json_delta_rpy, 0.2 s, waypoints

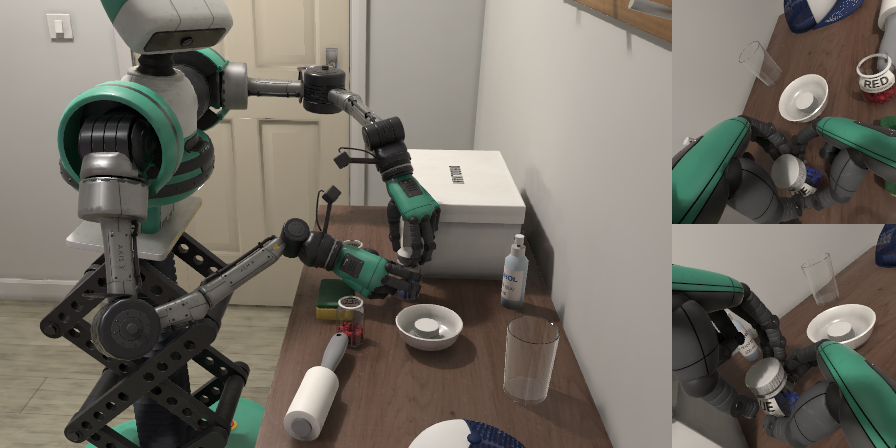R 527 -132 45, 73 51 -46, 57 -82 1, 40, tips 16 19 124, 23 74 125, 6 75 125, -10 43 56, -22 41 51. L 526 -130 91, 0 1 -100, -59 81 1, 48, tips 15 -15 124, 24 -78 125, 6 -78 126, -10 -40 66, -21 -39 59. Camera 487 -1212 639, -8 91 -41, 100 8 -1

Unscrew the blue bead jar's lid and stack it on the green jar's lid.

{"right": {"position": {"x": 0.1, "y": -0.2, "z": -0.4}, "rotation": {"roll": 0.1, "pitch": 0.0, "yaw": 0.0}, "grip": 0.26, "thumb": {"thumb_x": 1.5, "thumb_y": 24.1, "thumb_z": -6.1}, "index": {"index_x": -0.8, "index_y": -10.5, "index_z": -2.1}, "middle": {"middle_x": -0.2, "middle_y": -14.1, "middle_z": -4.0}, "ring": {"ring_x": -0.1, "ring_y": 0.3, "ring_z": -0.2}, "little": {"little_x": 0.4, "little_y": 0.0, "little_z": 0.0}}, "left": {"position": {"x": 1.6, "y": -1.3, "z": 1.1}, "rotation": {"roll": -0.4, "pitch": -0.2, "yaw": -24.5}, "grip": 0.49, "thumb": {"thumb_x": -0.1, "thumb_y": -0.1, "thumb_z": 0.0}, "index": {"index_x": 0.0, "index_y": 0.5, "index_z": 0.0}, "middle": {"middle_x": 0.0, "middle_y": 0.3, "middle_z": -0.1}, "ring": {"ring_x": 0.0, "ring_y": 0.0, "ring_z": 0.1}, "little": {"little_x": 0.3, "little_y": 0.0, "little_z": -0.3}}}
